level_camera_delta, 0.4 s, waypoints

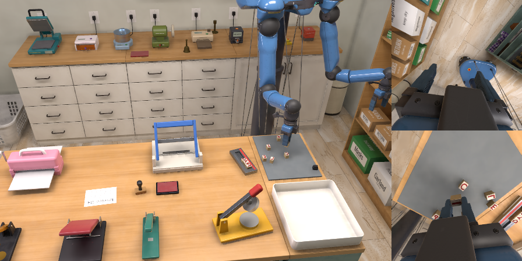R 486 1177 1477, 1 100 0, -56 0 -83, 25. L 1108 1165 1806, 0 100 0, -90 0 -44, 94. Base. Camera 1266, 0 60 80, 100 0 0

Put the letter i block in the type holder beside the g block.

R339500464501547501475 L500500500 B500500500
